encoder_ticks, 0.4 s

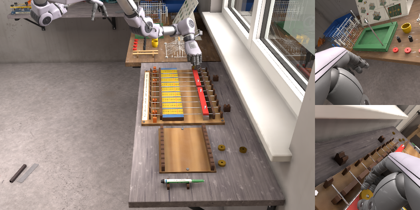R joints 29 0 48 -32 -97 125, 491 -377 50, 1 -2 -100, -54 -84 1, 17, tips 15 30 124, 22 60 124, 5 65 126, -12 43 55, -28 40 51. L joints 1 27 112 23 -75 10, 487 386 190, 0 0 -100, -100 0 0, 96, tips 15 12 123, 26 -105 124, 5 -106 125, -16 -106 122, -40 -102 103. Torso joints 571. Base. Camera -790 -1170 743, 65 54 -53, 63 -77 -1
2376,2049,2592,1688,939,3467,17,15,30,124,22,60,124,5,65,126,-12,43,55,-28,40,51,2065,2355,3323,2305,1199,2162,96,15,12,123,26,-105,124,5,-106,125,-16,-106,122,-40,-102,103,571,0,0,2048

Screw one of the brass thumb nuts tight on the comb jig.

2375,2049,2595,1691,936,3467,5,15,29,124,22,61,124,5,66,126,-12,42,56,-28,40,51,2064,2356,3323,2305,1200,2162,96,15,12,123,26,-105,124,5,-106,125,-16,-106,122,-40,-102,103,571,0,0,2048
